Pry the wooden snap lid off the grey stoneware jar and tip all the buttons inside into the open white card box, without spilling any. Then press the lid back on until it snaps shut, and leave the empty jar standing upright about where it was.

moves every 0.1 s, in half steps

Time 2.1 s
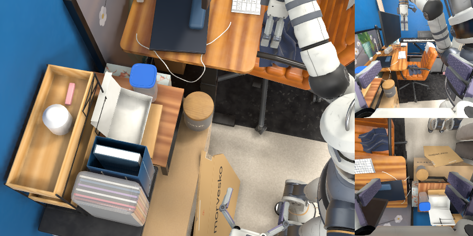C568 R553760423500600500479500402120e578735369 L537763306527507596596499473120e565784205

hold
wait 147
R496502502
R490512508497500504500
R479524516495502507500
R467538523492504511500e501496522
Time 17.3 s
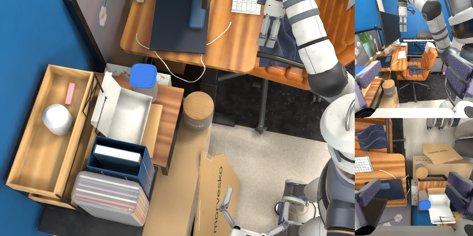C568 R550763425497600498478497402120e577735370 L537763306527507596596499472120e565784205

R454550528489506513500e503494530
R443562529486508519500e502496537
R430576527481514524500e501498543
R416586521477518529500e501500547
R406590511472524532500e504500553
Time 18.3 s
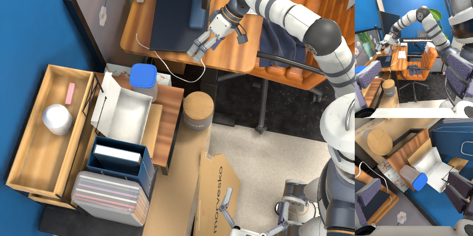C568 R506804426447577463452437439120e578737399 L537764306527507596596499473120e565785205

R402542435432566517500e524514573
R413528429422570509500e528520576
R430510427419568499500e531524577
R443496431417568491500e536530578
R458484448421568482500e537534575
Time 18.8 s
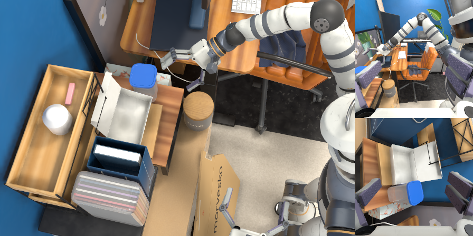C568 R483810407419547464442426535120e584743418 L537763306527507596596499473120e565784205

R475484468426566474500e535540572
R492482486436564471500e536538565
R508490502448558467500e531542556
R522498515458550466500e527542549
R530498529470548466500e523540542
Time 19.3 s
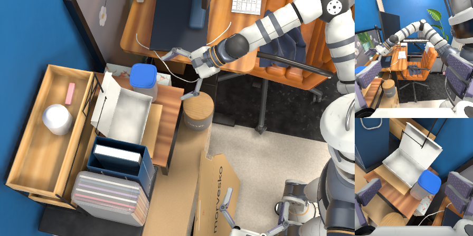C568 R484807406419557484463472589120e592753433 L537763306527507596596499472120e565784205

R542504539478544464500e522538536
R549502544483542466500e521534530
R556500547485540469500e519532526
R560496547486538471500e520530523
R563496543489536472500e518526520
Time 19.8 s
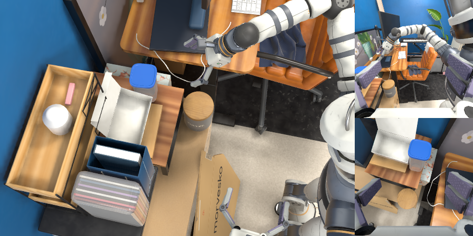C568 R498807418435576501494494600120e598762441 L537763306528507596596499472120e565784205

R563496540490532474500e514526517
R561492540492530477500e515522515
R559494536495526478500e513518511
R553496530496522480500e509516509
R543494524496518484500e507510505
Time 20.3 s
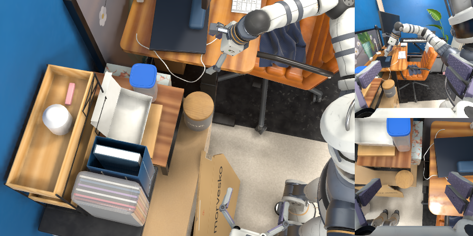C568 R514805427452587509518500598120e603769446 L537763306528507596596499472120e565784205

R533496518498514488500e505508504
R526496513500510491500e502508504
R514498508499506494500
hold
hold
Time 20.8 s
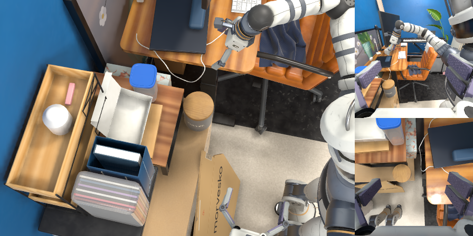C568 R519804429457590510524501597120e604771447 L537763306528507596596499472120e565784205

hold
hold
hold
hold
hold
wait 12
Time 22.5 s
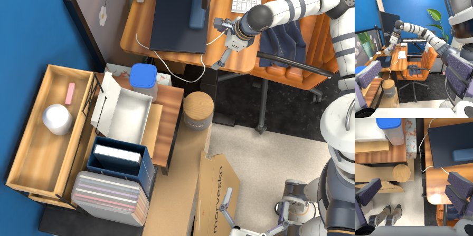C568 R519804429457590510524500597120e604770446 L537763306528507596596499472120e565784205

hold
hold
hold
hold
hold
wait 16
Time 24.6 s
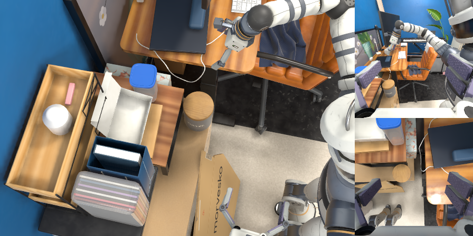C568 R519804429457590510524500597120e604770446 L537763306528507596596499472120e565784205

hold
hold
hold
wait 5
L500512512
L498528529501498497500
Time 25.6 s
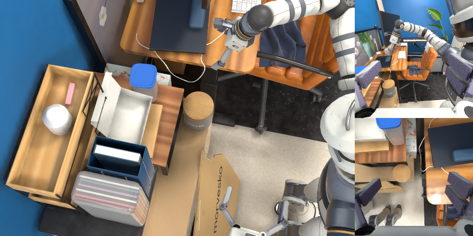C568 R519804429457590510524500597120e604770446 L537765308527507596596499473120e564784205

L496548550500496496500
L494564563500496496500
L492572573500492496500
L490576577497490495500
L488578577494486494500
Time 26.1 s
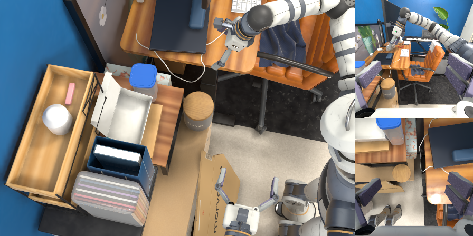C568 R519804429457590510524500597120e604770446 L535782326522506597597494478120e556783210

L483578578493484492500
L477576579492482493500
L472576577488480495500
L466574576484478495500
L463574573484478495500
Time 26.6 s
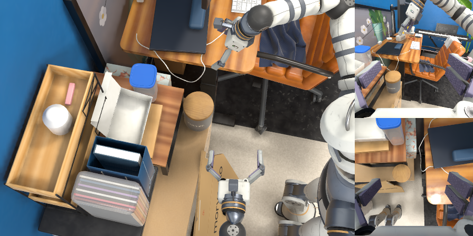C568 R519804429457590511524500597120e604770446 L528802346507515599599488495120e541783222

L461572574482476496500
L457572576480476497500
L456568577479474500500
L456564577479472500500
L456560581480470502500e462480610
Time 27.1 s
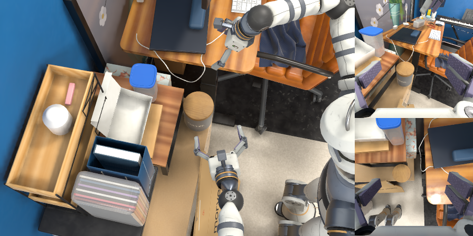C568 R518804429457590511524500597120e604770446 L516820366486531594597487519120e527782245

L456554586480470502500e472474623
L459546591481468503500e483472635
L464538593482466505500
L473528595485464506500
L481516597487464505500
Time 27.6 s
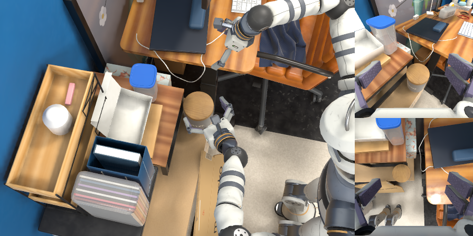C568 R518804429457590511524500597120e604770446 L507830391460544580588495547120e524777280

L496506591489464506500
L507498583494466506500
L512494564497472504500
L512494542499482503500
L507494521499490503500
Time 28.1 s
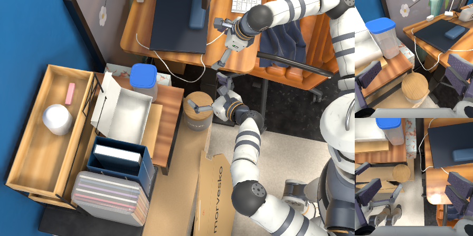C568 R519804429457590510524500597120e604770446 L508830408441546567575500566120e534776307

hold
hold
hold
R500502500 L500502500
R500512500e498504501 L500512500501500497500e493514499
R498528501501500497500e496518500 L498528501e484538495
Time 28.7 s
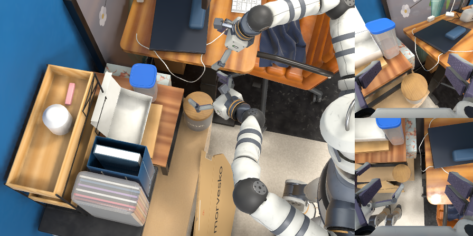C568 R519805429457590510524500597120e604771446 L508831408440546566574500567120e534777309

R498540501e492536502 L498542501499500498500e475560496
R500548500499500498500e491552505 L500548500e471574493
R500548500e495556507 L500548500e474574494
R500554500e497554506 L500554500e479576495
R500550500e498550505 L498550501e483568498
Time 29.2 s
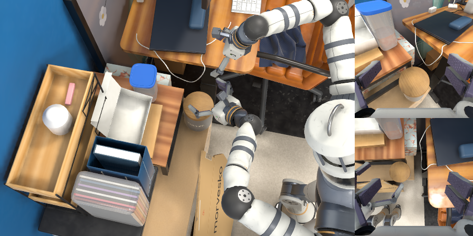C568 R518819429459591510524500597120e603783448 L508844408441547566574499567120e528796308

R500542500e496548505 L498540501e486558499
R500534500e496546505 L500534500e489550497
R500534500e495544503 L500534500e490546499
R500536500e495548503 L500536500e490550499
R502542499e496554505 L500542500e490558499
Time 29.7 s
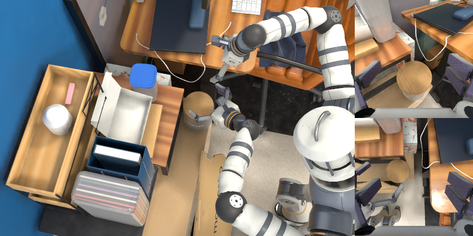C568 R518829429459591510524500597120e602796449 L508855408441547566574499567120e525810307

R500540500501500502500e496552505 L498540501e490556499
R500540500e496548505 L499540503e491554500
R500538500e496544505 L500536500501500502500e490550499
R500536500e496542502 L500536500e493548499
R500538500e496544502 L500538500e491554500
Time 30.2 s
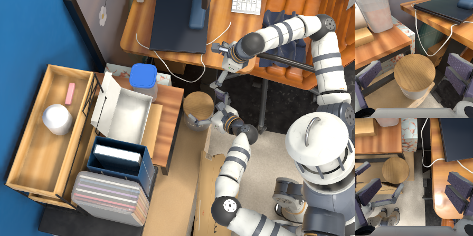C568 R518839429458590511524500597120e601809450 L508865408441546566574500567120e523824307

R500534500e495546503 L500534500e490556499
R500524500e495540503 L500524500e492546498
R500512500501500502500 L500510500501500502500e496530500
Le498516501
R502500499500500500500
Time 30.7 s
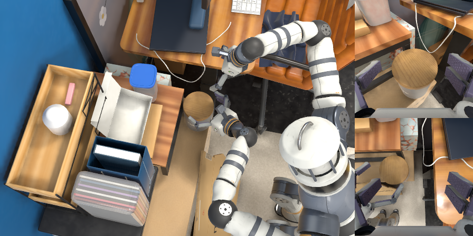C568 R519844429457590511524500597120e600817451 L508870408440545566574500567120e521834307

hold
hold
hold
hold
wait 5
L501516502504500503500
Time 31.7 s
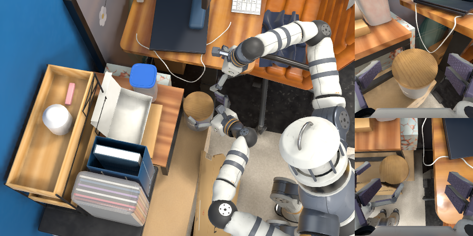C568 R519844429458590511524500597120e600817451 L508870408440545566574500567120e521834307

L501536502507500505500
L500558500510500510500
L500572500515500515500
L501580502518500515500
L499578503517500514500
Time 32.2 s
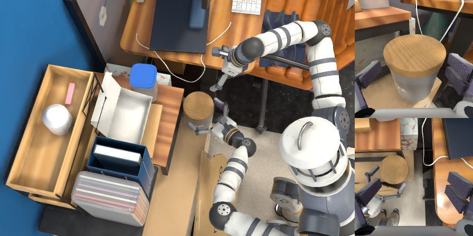C568 R519844429458590511524500597120e600817451 L508887409436530571574500567120e522848307

L494568510513502511500
L486554517509502509500
L480542522
L479530523501500502500
L479520523
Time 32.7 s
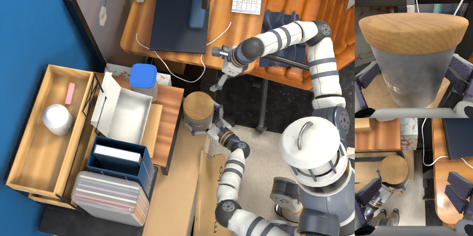C568 R519844429458590511524500597120e600817451 L504899414435523572574500567120e527859310

L481514520
L488508511500500500500
hold
hold
hold
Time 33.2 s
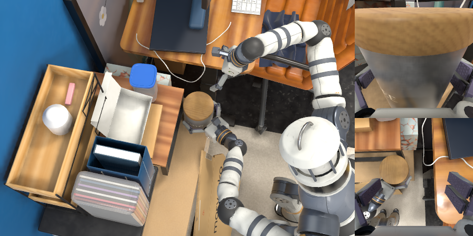C568 R519844429458590511524500597120e600817451 L502900416435523573574500567120e529861313

R490514490 L500500500500500500470
R478530480499500503500e482510501
R463550466500500504500e466520500
R454566454501500506500e453528498
R449574448502500508500
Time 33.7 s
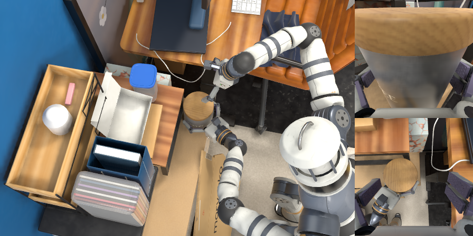C568 R510856421455589511525500597120e593820450 L502900416435523572574500567110e529860313

R451576449502498508500
R461570458501498506500
R472566470
R484554484500500504500
R495542496
